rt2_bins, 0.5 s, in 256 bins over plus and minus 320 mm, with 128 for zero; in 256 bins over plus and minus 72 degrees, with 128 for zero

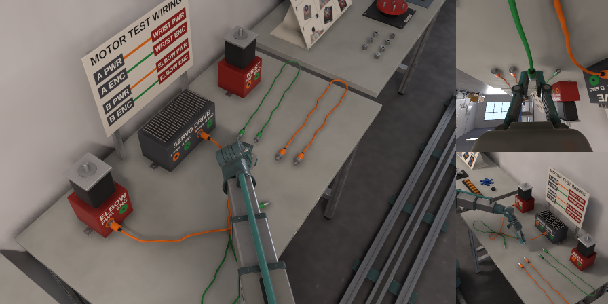R 552 -618 73, 13 -61 -78, 98 20 0, 14. Base. Camera 111 112 1152, 37 -51 -77, -81 -58 0

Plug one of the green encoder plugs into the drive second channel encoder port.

0 146 116 130 128 129 189 255 128 128 128
